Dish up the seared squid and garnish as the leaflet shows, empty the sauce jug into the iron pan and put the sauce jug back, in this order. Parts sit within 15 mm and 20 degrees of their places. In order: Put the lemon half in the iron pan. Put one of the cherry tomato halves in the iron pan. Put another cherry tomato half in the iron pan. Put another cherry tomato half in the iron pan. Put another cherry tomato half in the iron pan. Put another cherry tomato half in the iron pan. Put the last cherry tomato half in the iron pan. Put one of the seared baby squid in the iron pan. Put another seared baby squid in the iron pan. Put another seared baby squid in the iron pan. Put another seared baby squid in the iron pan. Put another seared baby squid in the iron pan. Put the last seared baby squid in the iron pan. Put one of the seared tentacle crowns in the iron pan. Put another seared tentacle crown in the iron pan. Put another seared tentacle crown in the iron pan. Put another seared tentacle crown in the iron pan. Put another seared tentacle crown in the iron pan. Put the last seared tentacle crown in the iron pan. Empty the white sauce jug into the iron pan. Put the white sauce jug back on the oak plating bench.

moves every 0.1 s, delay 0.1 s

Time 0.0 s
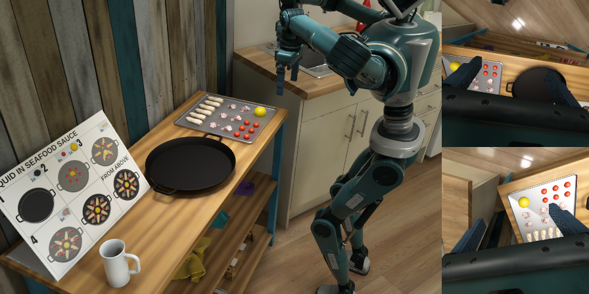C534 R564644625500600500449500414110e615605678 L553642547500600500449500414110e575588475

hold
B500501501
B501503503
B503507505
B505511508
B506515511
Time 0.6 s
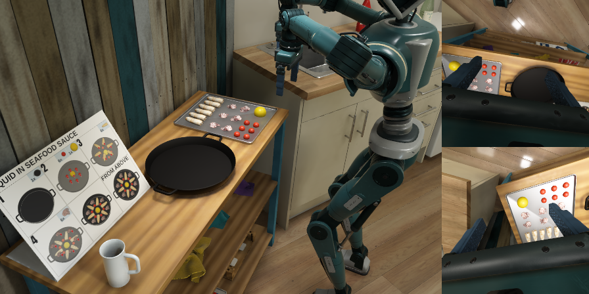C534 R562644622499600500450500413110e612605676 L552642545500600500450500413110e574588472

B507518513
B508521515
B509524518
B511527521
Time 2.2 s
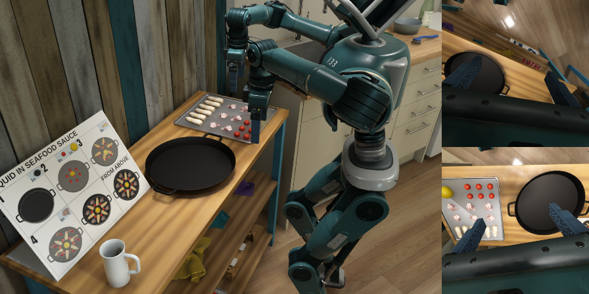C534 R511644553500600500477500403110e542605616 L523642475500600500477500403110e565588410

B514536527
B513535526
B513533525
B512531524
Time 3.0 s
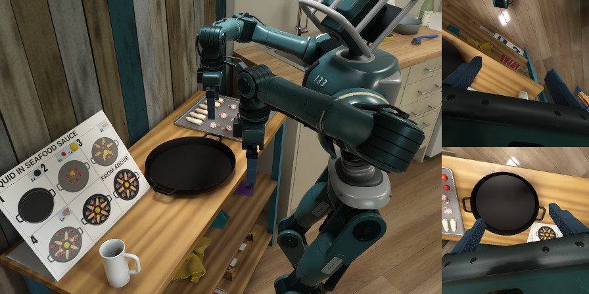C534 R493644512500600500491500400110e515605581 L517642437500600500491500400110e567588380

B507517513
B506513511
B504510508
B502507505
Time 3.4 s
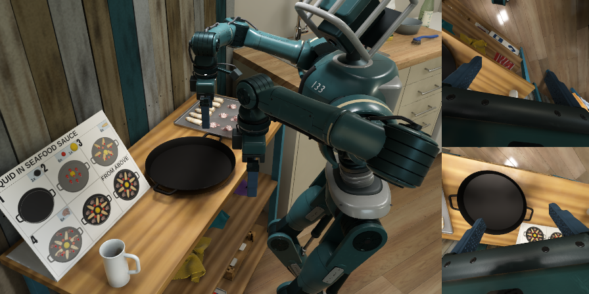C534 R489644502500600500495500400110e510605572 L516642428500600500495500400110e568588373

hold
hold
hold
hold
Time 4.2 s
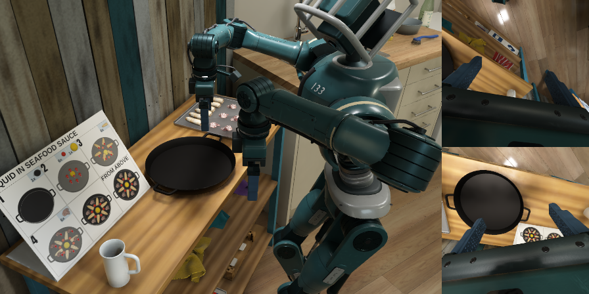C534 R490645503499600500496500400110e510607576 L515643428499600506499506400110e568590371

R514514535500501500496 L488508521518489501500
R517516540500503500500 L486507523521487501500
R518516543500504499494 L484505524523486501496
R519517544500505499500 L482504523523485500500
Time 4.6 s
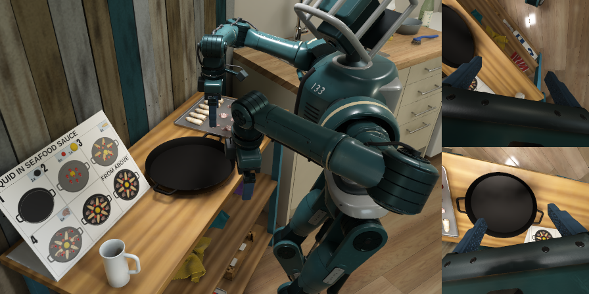C534 R496652519499600500493499400102e517612593 L509647438494594534516535408110e567600367

R519518544501507499496e528508543 L481502521523484500500
R519518545501508499500e532509542 L479499519523483499500
R519517545500507500495 L479497517522483499500
R518517544500507500500 L478497514522483498500
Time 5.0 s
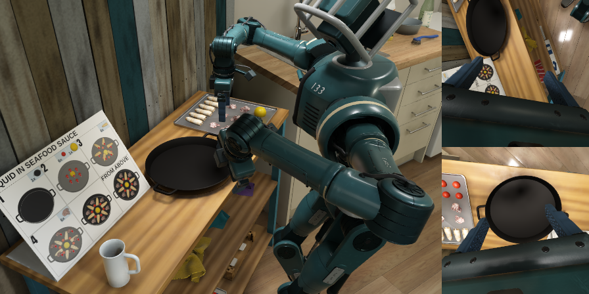C534 R504659538499600500483500402094e531617612 L500647447483577561537563431106e567611365

R518517544501508499496 L477497511522483498497
R519518544501508499500 L476496507522482497500
R519518544500508500496 L476496504521481497500
R519517545500508500500 L475497501521481496500
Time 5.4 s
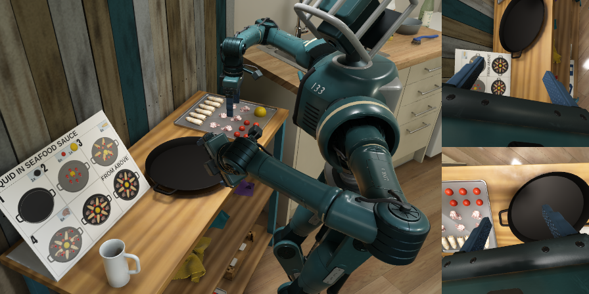C534 R512667557500600500472500404085e551622625 L490646451467555576553578466103e569621363

R519517545500508499496 L475498499521481495500
R519518545501508499500 L474500495520481495500
R518518544501508500495 L475502492519481495500
R518517544500508500500 L476504490520481494497
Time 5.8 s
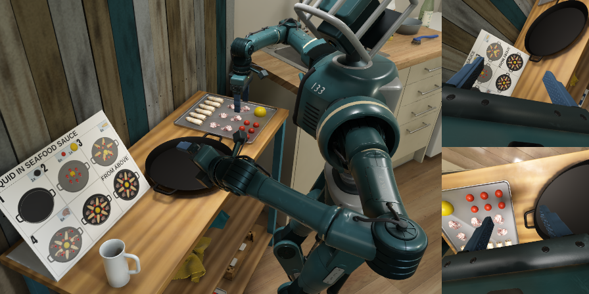C534 R520675577500600500460500408077e575624632 L479646449448535578562578507103e570627363

R518517544500508500496 L476506488520481494500
R518517544500507500500 L477509484519480494500
R519517544501507500497 L478512482518480493500
R519517545501508500500 L481516481518480492500
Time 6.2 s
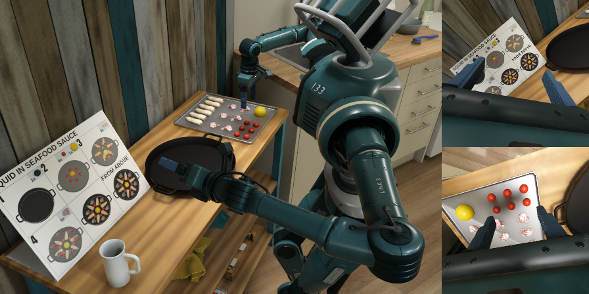C534 R528682597500600499450499413069e597622631 L470649443428519567561564547100e570629363

R518517544500508500497e534503492 L482516479518480492497
R518518545500508500500 L484523477517479491500
R517519542500507500500 L487526477516479491500
R517520539501506499500 L491530476516479491500
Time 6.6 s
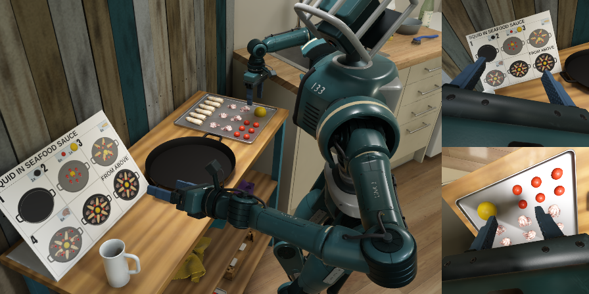C534 R536690616500600499440499420066e611622627 L462657434413513547548540578097e568634364

R515520536501504500500 L494533476516480491500
R511520528 L497532478514481492500
R508519520500501500500 L500531481512482492497
R504512510 L502529484510484492500
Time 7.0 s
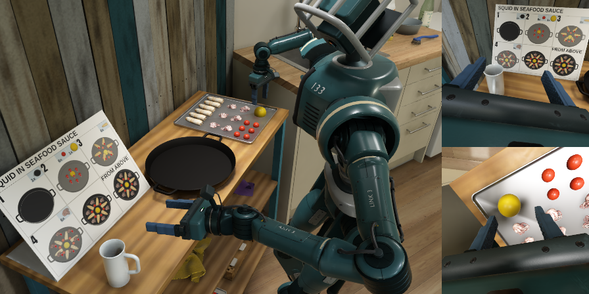C534 R542699630500600500436500423066e613621626 L460671424404517523525516596097e569644366

L504527486509486493500
L505524488507488494500
L505520491505490495500
L503512495503494497500
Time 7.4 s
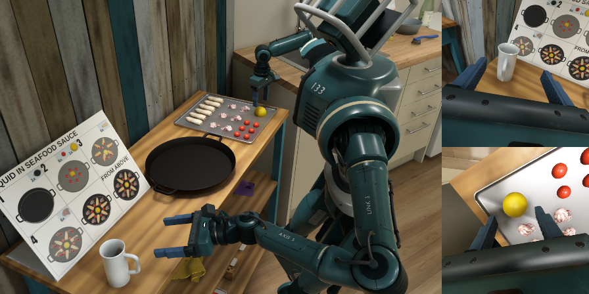C534 R542701632500600500436500423066e613621626 L462682419403524506506502600094e570650368

R500500500
hold
hold
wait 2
L499499500
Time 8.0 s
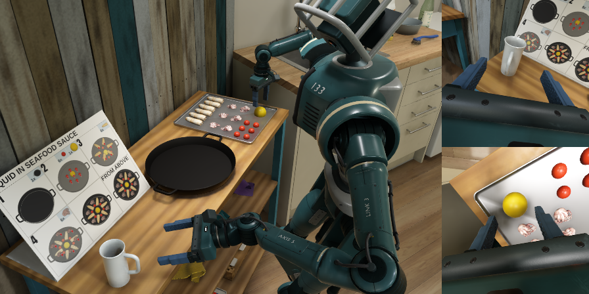C534 R542701632500600500436500423066e613621626 L463684418403526503503500600094e570651368

hold
hold
hold
R500511501
R500521501
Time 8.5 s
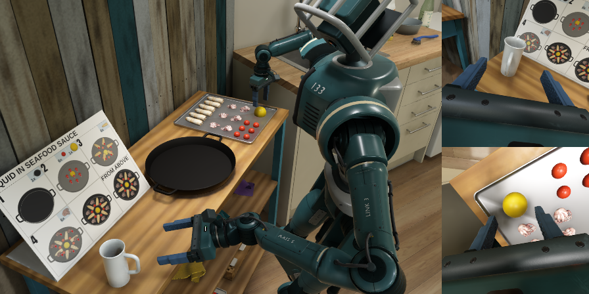C534 R542701632500600500436500423066e613621627 L462684418403526503503500600094e570651368

R500525501e491504504
R500522501e493505503
R500517500
R501511500
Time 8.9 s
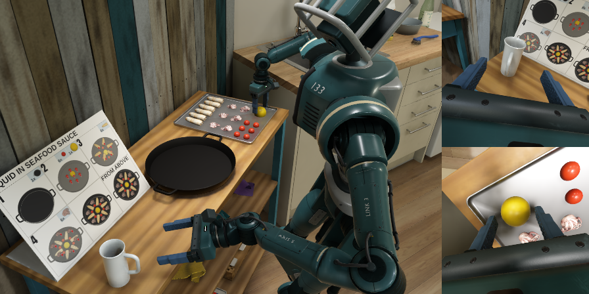C534 R542712632500600500436500423066e609622628 L462684418403526503503500600094e570651368

R500505500
hold
hold
R500500500500500500482
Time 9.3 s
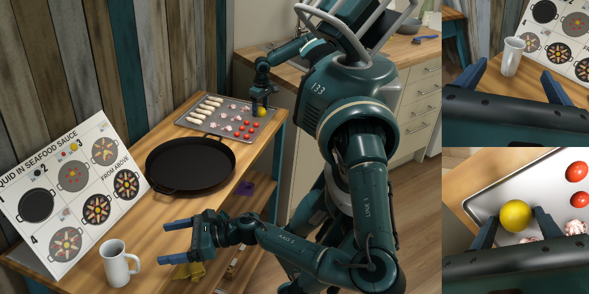C534 R542714632500600500436500423066e608622628 L462684418403526503503500600094e570651368

hold
hold
hold
hold
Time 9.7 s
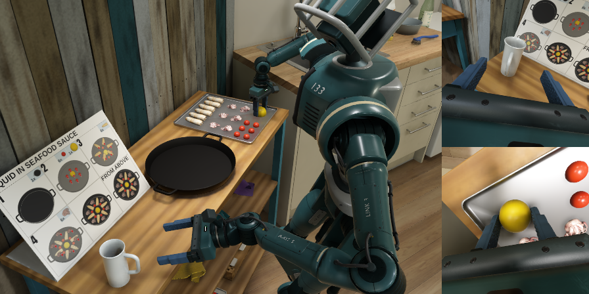C534 R542714632500600500436500423051e608622628 L462684418403526503503500600094e570651368

hold
R500486499500500500493
R498472497
R490464487
R480464474500498500500
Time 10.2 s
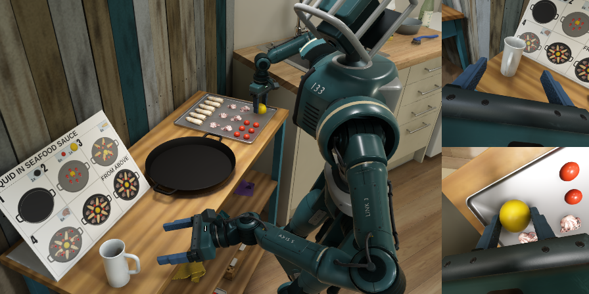C534 R542706631500600500436500423050e611621627 L462684418403526503503500600094e570651368

R471474462500495500500
R465487454500493500500
R462495451500492500500
R463499451500492500500
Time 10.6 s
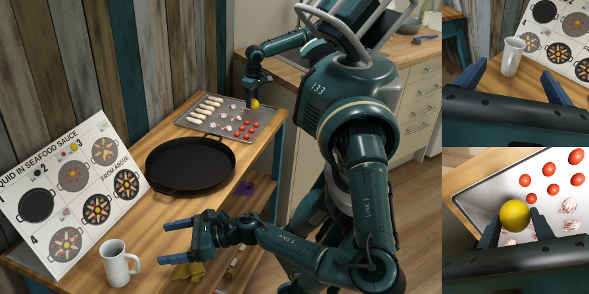C534 R529696613500600500442500419050e597623631 L462684418403526503503500600094e570651368

R462500449500491500500
R462500449500491500500
R462500451499492500500
R463500451499492500500e437505489
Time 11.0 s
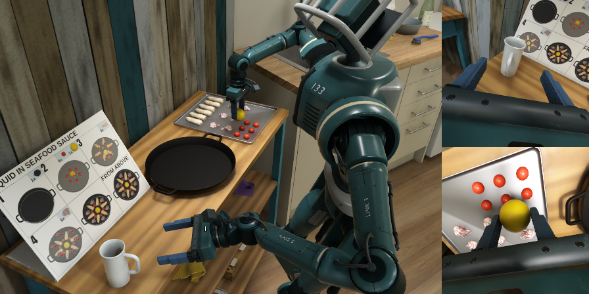C534 R512696591500600500453501412050e571627631 L462684418403526503503500600094e570651368

R463500450500491500500e438501484
R462499450500491501500
R462500450500491501500
R463500451500491500500
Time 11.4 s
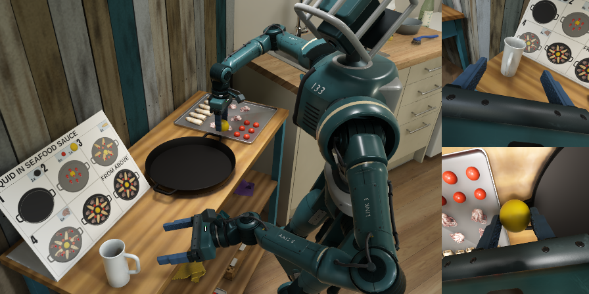C534 R496696569500600500465501406050e544628622 L462684418403526503503500600094e570651368

R462501450499491500500
R462502450499492501500
R464507452500493501500e460504459
R469513458500495501500e467505460
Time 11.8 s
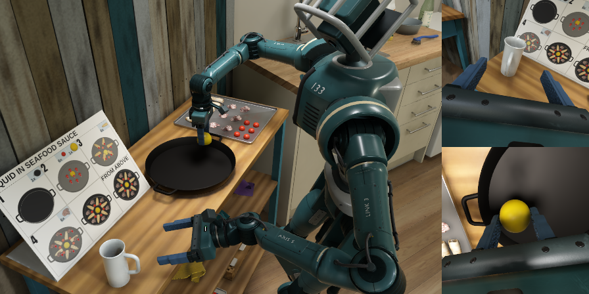C534 R480697548501600500477500403050e524631604 L462684418403526503503500600094e570651368

R478520472500497501500
R489524486
R496516497
hold
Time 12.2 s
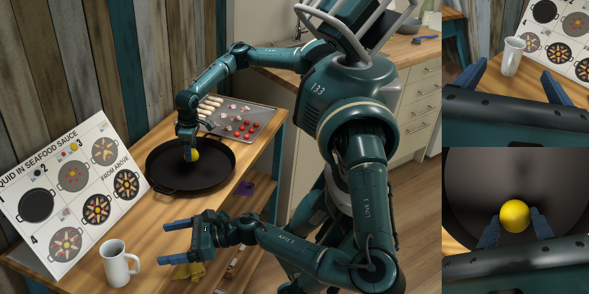C534 R472705537500600501481501402050e518635595 L462684418403526503503500600094e570651368

hold
hold
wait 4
R500500501
hold
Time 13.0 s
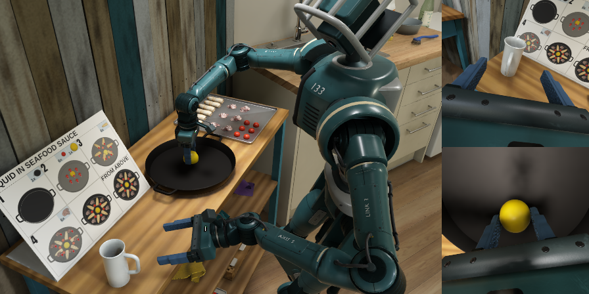C534 R472706537500600500480500402050e518635596 L462684418403526503503500600094e570651368

hold
hold
R500510498
R499520496
R498519496
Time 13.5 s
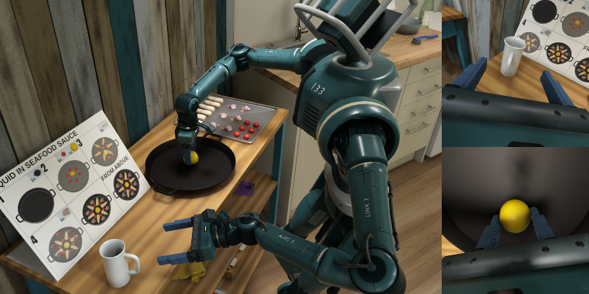C534 R472709537500600500480500402050e518637594 L462684418403526503503500600094e570651368

R499511498500500500512
R500505500
hold
hold
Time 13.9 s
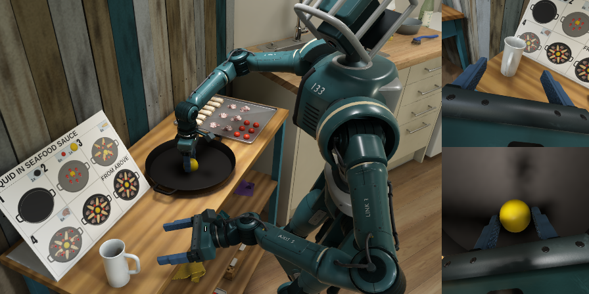C534 R472713536500600500480500402062e517639593 L462684418403526503503500600094e570651368

hold
hold
R500486500
R502472502
R510465513
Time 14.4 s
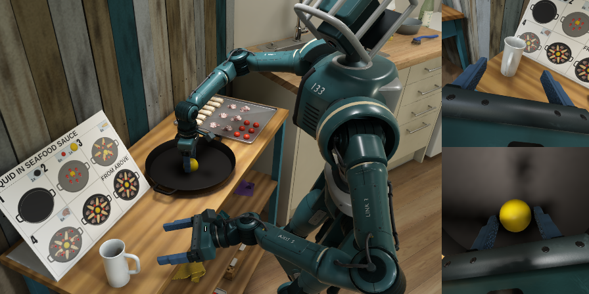C534 R472709536500600500480500402062e518636595 L462684418403526503503500600094e570651368

R519466526500501500494e517480529
R527475538500504500500e529482540
R533486545500506499493
R537495549500507499495
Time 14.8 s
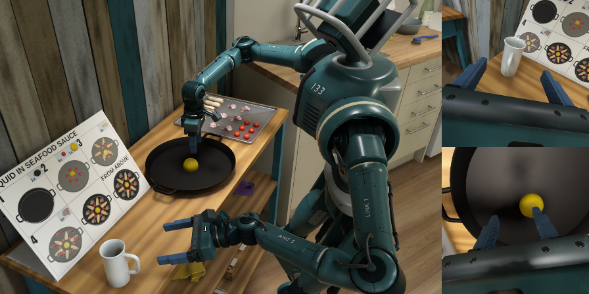C534 R481697549499600500477500403055e529630610 L462684418403526503503500600094e570651368

R537499550500507499493
R537501549500507499495
R536501549500507500494
R537500550500508500500
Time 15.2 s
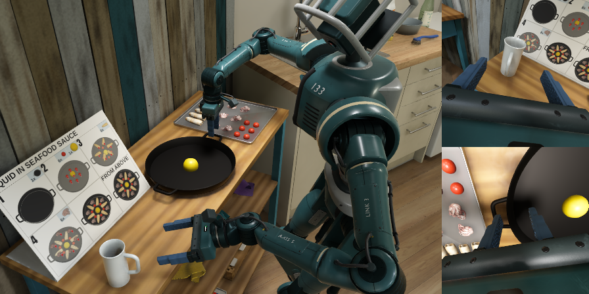C534 R496696570500600500467500406042e552629626 L462684418403526503503500600094e570651368

R537500550500508499496
R537500549500507499500
R537501549500507499500
R535502548500507500500
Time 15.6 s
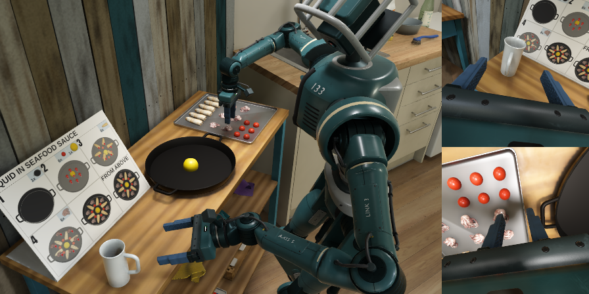C534 R512696592500600499457499410038e578626632 L462684418403526503503500600094e570651368

R533505545501506500500
R527511536
R519514525
R509510513
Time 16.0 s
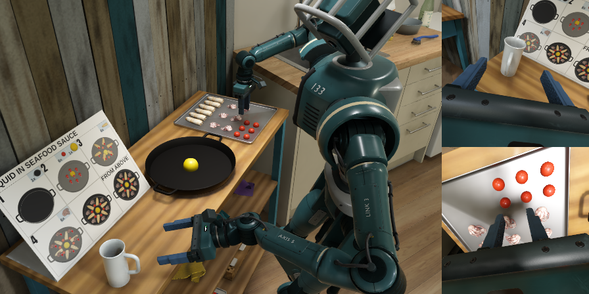C534 R525699609500600500451500413038e595623632 L462684418403526503503500600094e570651368

hold
R500500501500501500500
hold
R500502500
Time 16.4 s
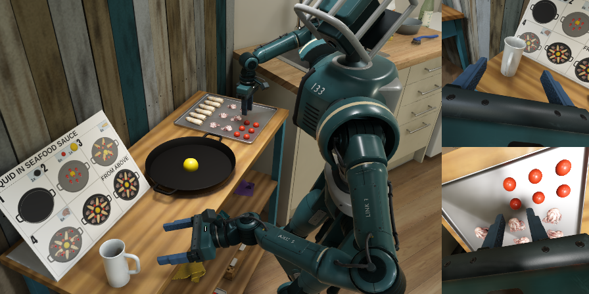C534 R527701612500600500450500413038e596623631 L462684418403526503503500600094e570651368

R499511499
R499521499
R500525500
R500523500
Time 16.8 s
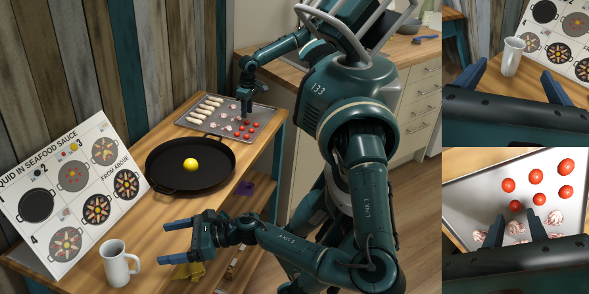C534 R526707611500600500450500413038e593623632 L462684418403526503503500600094e570651368

R500517500
R500511500
R501506500
hold
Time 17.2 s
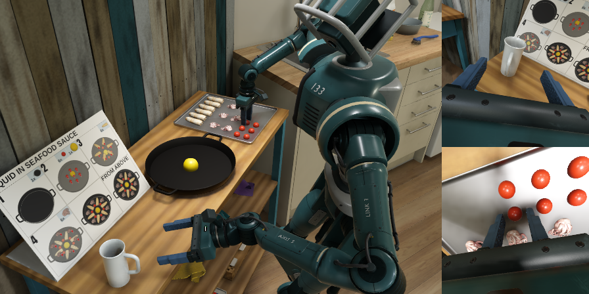C534 R526714611500600500450500413038e590624632 L462684418403526503503500600094e570651368

R500500500
R500500500500500500482
hold
hold
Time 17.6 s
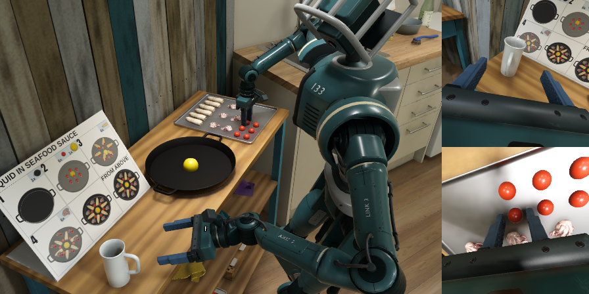C534 R526714611500600500450500413028e590624632 L462684418403526503503500600094e570651368

hold
hold
R500500500500500500495
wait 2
R499486500500500500492
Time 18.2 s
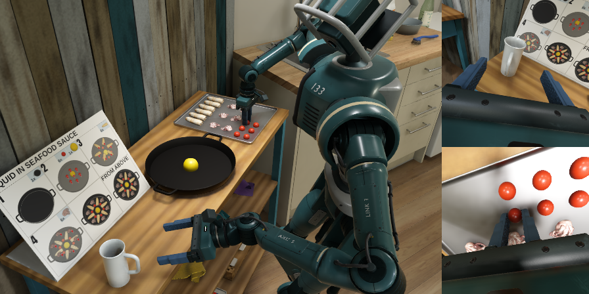C534 R526714611500600500450500413023e590624632 L462684418403526503503500600094e570651368

R497472498
R489464489
R478463478500499499500
R467473468500497499500
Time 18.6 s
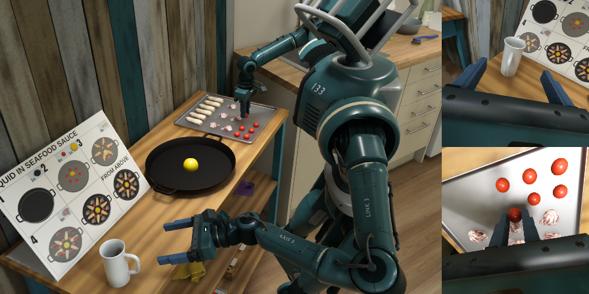C534 R521700607500600500450500413022e590624632 L462684418403526503503500600094e570651368

R460486462500496500500
R456494459500496500500e440505496 Le501500500
R455498457500496500500
R455499458500496501500
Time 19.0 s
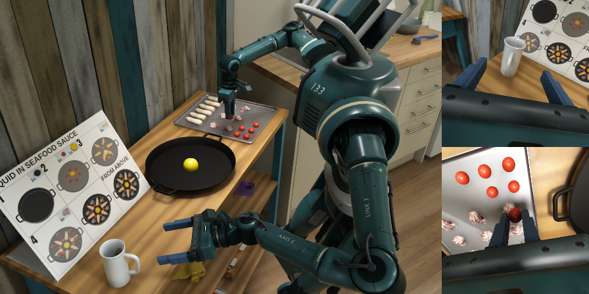C534 R503696589500600500456501410022e565626630 L462684418403526503503500600094e570651368

R457501457500496500500
R456501457500495500500
R456501457499495501500
R456500457499496501500e450502466
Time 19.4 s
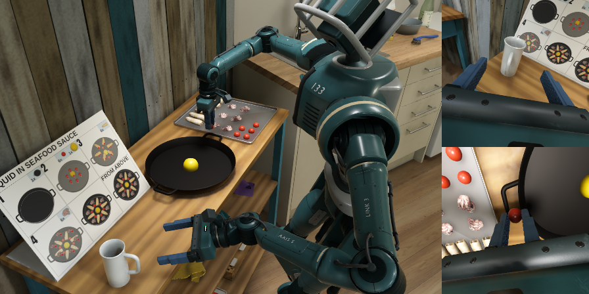C534 R484696570501600500462500408022e540629619 L462684418403526503503500600094e570651368

R456500458500496501500e453501462
R455502457500496501500e456502458
R457507459500496501500
R462518464500497501500
